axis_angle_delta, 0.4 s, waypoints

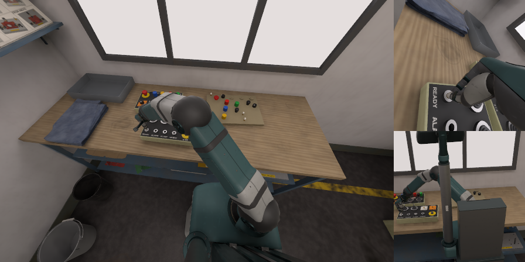R 464 543 94, 0 0 -100, 62 79 0, 0, tips 15 38 124, 16 53 126, 6 44 74. Base. Camera 11 180 747, 57 5 -82, 9 -100 0

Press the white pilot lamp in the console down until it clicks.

position: 0.0 0.0 -1.0; thumb: 0.0 0.6 -0.2; index: 0.1 -0.8 -0.3; middle: 0.0 0.0 -0.1
base: 0.0 0.0 0.0
